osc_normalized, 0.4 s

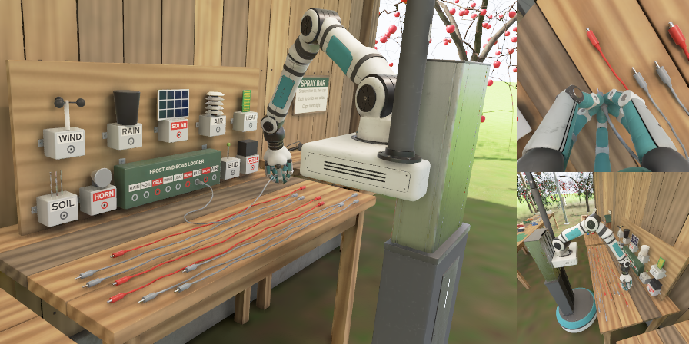R 568 -323 54, 2 -35 -94, -3 93 -35, 7, tips 0 -12 141, 11 -3 146, 7 10 143, -7 8 142, -10 -4 145. Base. Camera -370 1099 514, 58 -78 -25, -79 -60 6

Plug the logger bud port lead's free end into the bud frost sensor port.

[0.135, 0.093, 0.129, 0.044, -0.184, 0.501, 0.85, 0.000, -0.006, 0.002, 0.000, 0.000, -0.006, 0.000, 0.006, 0.000, 0.007, 0.007, 0.000, 0.000, 0.006, -0.006, 0.000, 0.000, 0.000]
